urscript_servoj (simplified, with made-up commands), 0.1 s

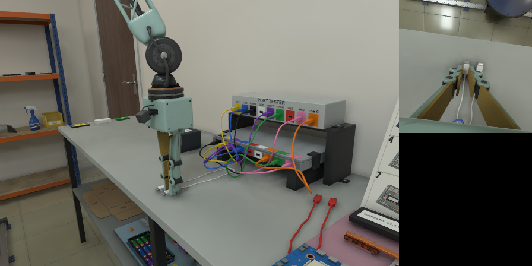R joints 28 34 119 0 26 152, 603 -311 23, 0 0 -100, 1 100 0, 15. Torso joints 22. Camera 268 -917 343, 56 79 -25, 81 -59 -4
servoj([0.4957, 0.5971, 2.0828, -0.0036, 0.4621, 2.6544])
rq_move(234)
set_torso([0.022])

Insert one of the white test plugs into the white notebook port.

servoj([0.4958, 0.5740, 2.0796, -0.0031, 0.4870, 2.6539])
rq_move(255)
